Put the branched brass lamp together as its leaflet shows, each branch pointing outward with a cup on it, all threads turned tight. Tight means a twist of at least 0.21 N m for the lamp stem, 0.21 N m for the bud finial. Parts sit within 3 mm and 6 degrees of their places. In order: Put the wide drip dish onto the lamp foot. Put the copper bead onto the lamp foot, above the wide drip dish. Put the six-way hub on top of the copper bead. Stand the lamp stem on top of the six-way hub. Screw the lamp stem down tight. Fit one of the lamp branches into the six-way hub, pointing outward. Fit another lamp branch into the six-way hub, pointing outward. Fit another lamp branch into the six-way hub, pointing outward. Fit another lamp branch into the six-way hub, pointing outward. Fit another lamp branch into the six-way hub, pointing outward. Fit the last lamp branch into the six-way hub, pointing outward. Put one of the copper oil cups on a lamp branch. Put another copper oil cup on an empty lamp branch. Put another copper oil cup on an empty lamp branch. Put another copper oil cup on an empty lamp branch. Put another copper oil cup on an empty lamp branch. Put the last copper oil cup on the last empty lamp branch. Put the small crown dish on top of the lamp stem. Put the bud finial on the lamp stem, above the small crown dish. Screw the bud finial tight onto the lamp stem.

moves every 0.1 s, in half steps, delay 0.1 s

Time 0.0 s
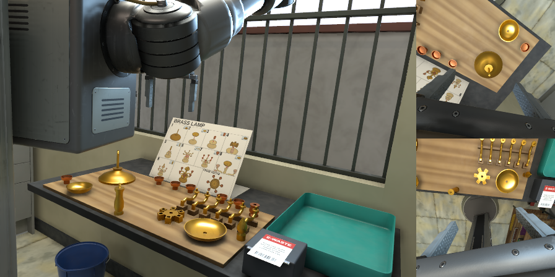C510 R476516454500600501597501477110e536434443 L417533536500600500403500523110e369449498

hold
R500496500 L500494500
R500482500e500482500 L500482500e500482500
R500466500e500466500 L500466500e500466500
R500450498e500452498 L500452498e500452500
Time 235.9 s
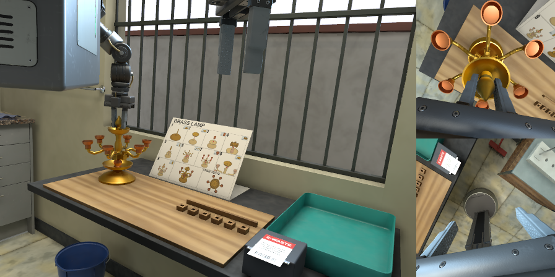C510 R511493359500600501523500403110e529411301 L413549552500600500596500472029e375437528

L500500500500624500500e509492502
L500500500500624500500
L500500500500624500500
L500500500500624500500
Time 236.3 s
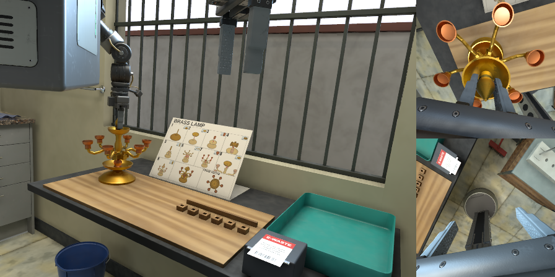C510 R511493359500600501523500403110e529411301 L413549552500600500542500409029e377435528

L500500500500624500500e509490502
L500500500500624500500
L500500500500624500500
L500500500500616500500
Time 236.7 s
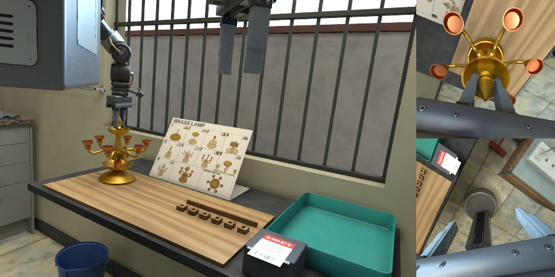C510 R511493359500600501523500403110e529411301 L413549552500600500458500409029e379432529

L500500500500576500500
L500500500500532500500
hold
hold
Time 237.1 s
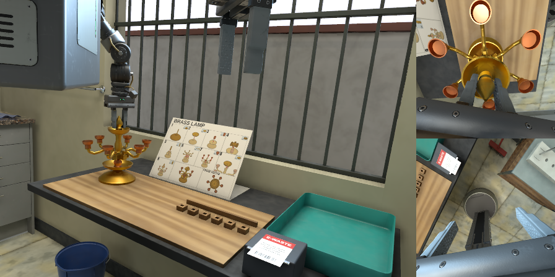C510 R511493359500600501523500403110e529411301 L413549552500600500423500436029e381430529

L500500500500500500513
hold
hold
hold
L500500500500492500500
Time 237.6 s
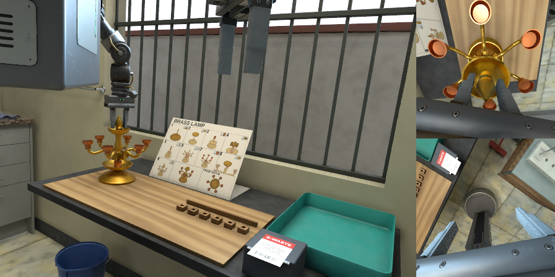C510 R511493359500600501523500403110e529411301 L413549552500600500423500436042e382430529

L500500500500452500500e489508499
L500500500500410500500
L500500500500384500500
L498500499500380500500
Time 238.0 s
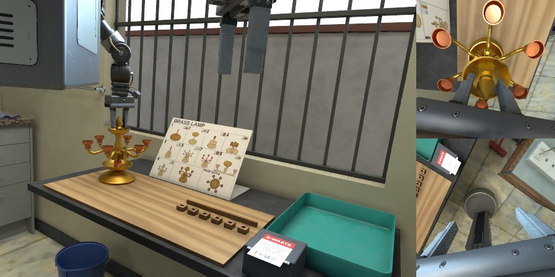C510 R511493359500600501523501403110e529411301 L413549552500600500446500416042e380432529

L500500498500376500500e487512497
L500498500500378500500
L502500500500378500500
L500500500500378500500
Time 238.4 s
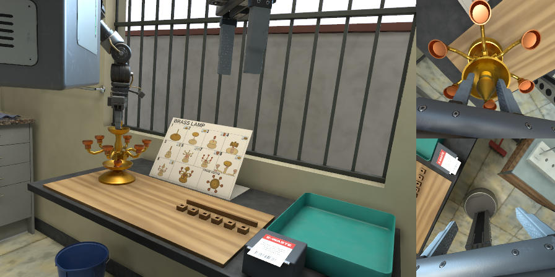C510 R511493359500600501523500403110e529411301 L413549552500600500526500403042e378434528

L500500500500380500500e487516497
L500498500500378502500
L500500500500378502500
L500500498500378500500
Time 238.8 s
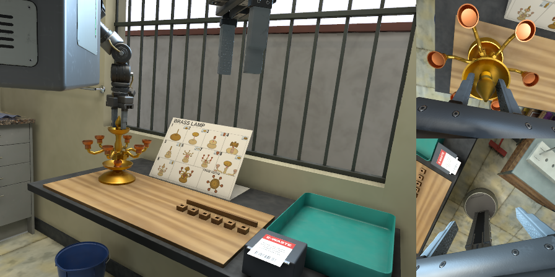C510 R511493359500600501523500403110e529411301 L413549552500600499590500456042e376436528

L500500500500380500500
L500498500500376500500e487514497
L500500500500378502500
L500500500500378500500
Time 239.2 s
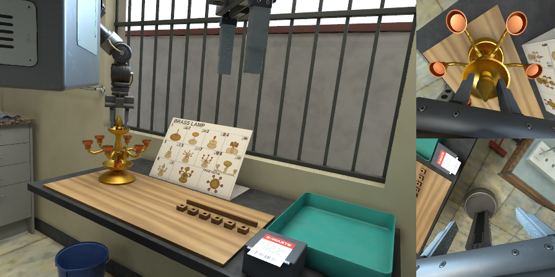C510 R511493359500600501523501403110e529411301 L413549552500600499593500537042e374438528

L500500498500380500500
L500498498500378500500e486516495
L501500498500380500500
L500500500500380500500
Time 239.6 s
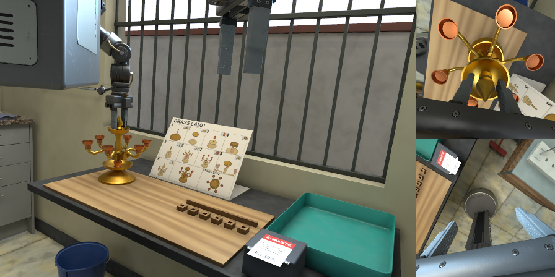C510 R511493359500600501523500403110e529411301 L413549552500600500533500595042e372441527

L500500500500378500500
L500500500500378500500
L500500500500378500500e489516497
L500500500500380500500
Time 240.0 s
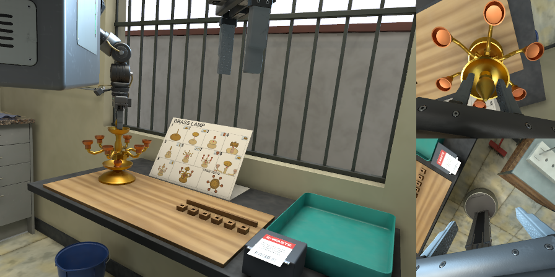C510 R511493359500600501523500403110e529411301 L413549552501600500451500587042e370443526

L500498500500380500500
L500500498500386500500
L500500500500426500500
L500500500500468500500
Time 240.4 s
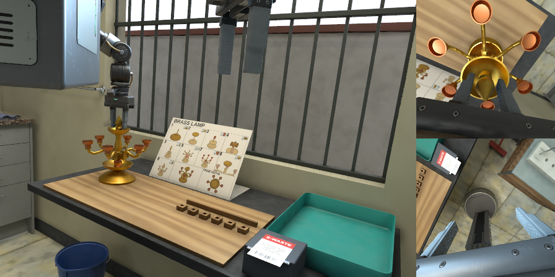C510 R511493359500600501523500403110e529411301 L413549552500600501403500523042e369446526

hold
hold
L500500500500500500460
L500500500500500500460
L500500500500500500460
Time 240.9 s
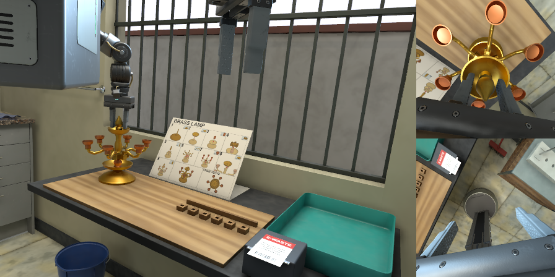C510 R511493359500600501523500403110e529411301 L413549552500600501400500509042e369446526

L500498500500500500460
hold
hold
L500498500500508500500
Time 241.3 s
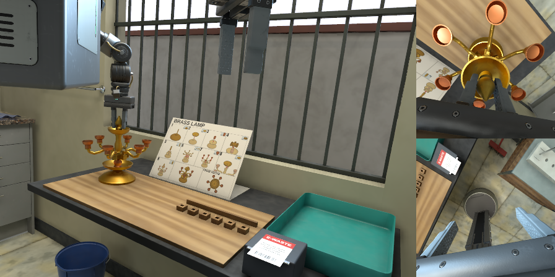C510 R511493359500600501523500403110e529411301 L413549552500600500400500509029e369446526

L500500500500548500500e500500500
L500500498500592500500
L500500498500616500500
L500500498500620500500
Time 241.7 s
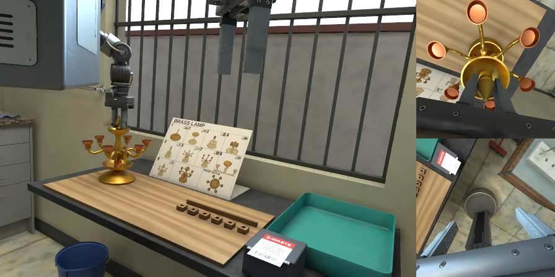C510 R511493359500600501523500403110e529411301 L413549552500600500413500549029e369445526

L500500498500620500500e504490501
L500500500500622500500
L500500500500622500500
L498500500500620500500
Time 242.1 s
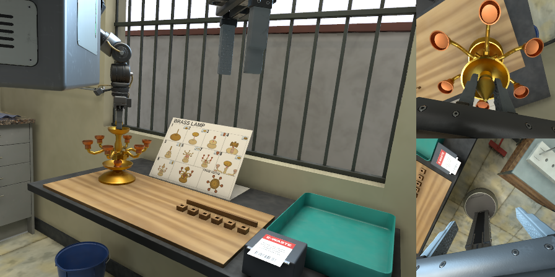C510 R511493359500600501523500403110e529411301 L413549552501600500477500597029e370443527

L498500500500622500500e504490501
L498500500500622500500
L498500500500622500500
L498500500500624500500
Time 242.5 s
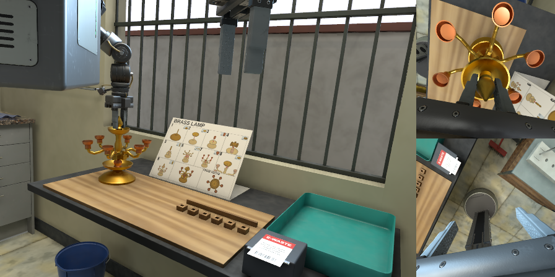C510 R511493359500600501523501403110e529411301 L413549552500600500558500582029e372441527

L498500500500622500500e511490503
L498500500500620500500
L498500500500620500500
L500500502500622500500e511490503
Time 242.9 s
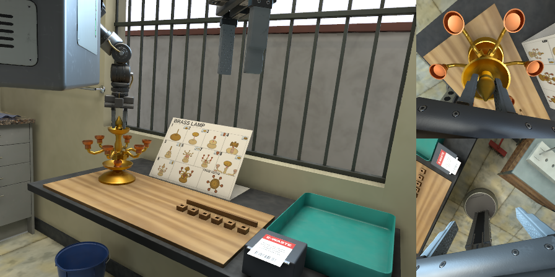C510 R511493359500600501523500403110e529411301 L413549552500600499599500511029e374438528

L500500502500622500500
L500500502500624500500
L500500502500622500500e509490502
L500500502500622500500
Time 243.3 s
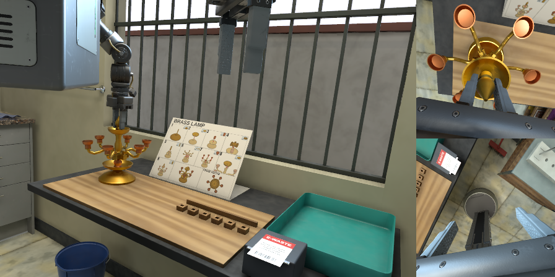C510 R511493359500600501523500403110e529411301 L413549552500600500574500433029e377436528

L500500502500622500500
L500500500500622500500
L500500500500622500500e506490500
L500500500500622500500
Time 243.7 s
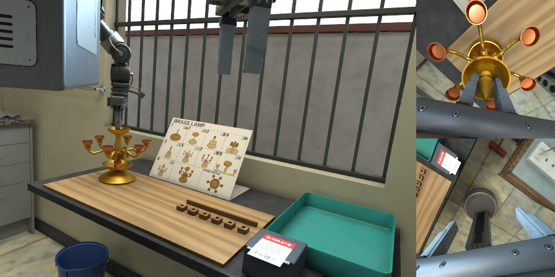C510 R511493359500600501523500403110e529411301 L413549552500600500500500400029e379433529

L500500500500624500500
L500500500500616500500
L500500500500574500500
L500500500500530500500
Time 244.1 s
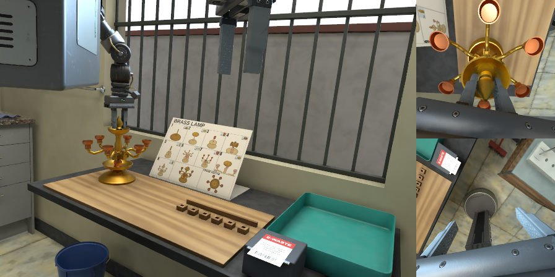C510 R511493359500600501523500403110e529411301 L413549552500600500427500431029e381431529

hold
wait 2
L500500500500500500513
hold
hold
